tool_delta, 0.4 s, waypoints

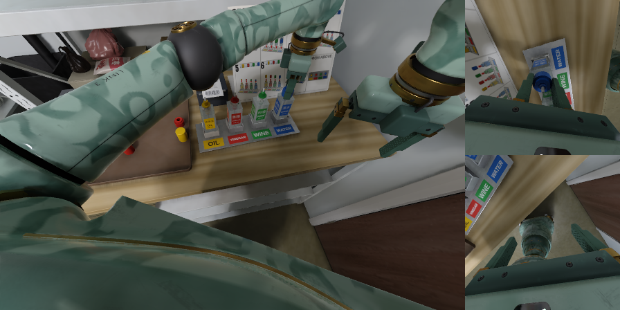R 244 257 178, 0 100 -1, 95 0 -31, 110. L 177 326 424, 1 100 -1, -27 -1 -96, 35. Base. Head 18 60. Camera 458, 0 87 50, 100 0 0

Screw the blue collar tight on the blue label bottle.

R500500500 L500500501500501594492 B500500500
